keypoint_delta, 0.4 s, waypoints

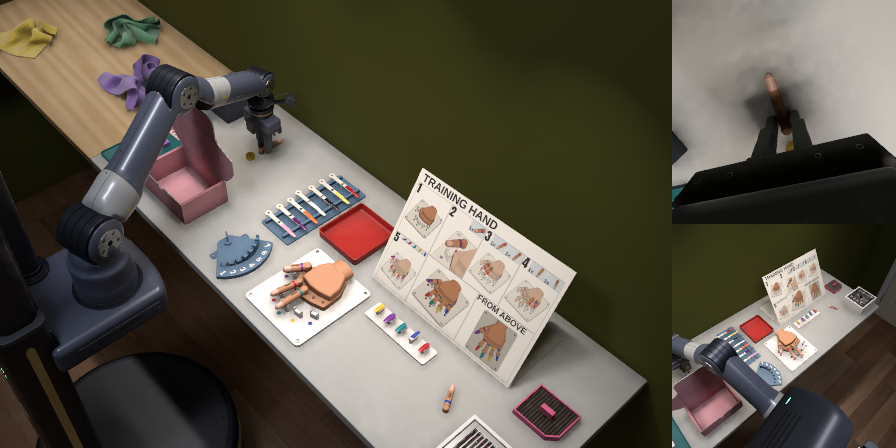R -211 1428 1686, 0 100 1, 65 1 -76, 21. Base. Camera 1444, -1 72 70, 100 1 0

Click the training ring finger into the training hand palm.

R500494500514500485487500517 B500500500
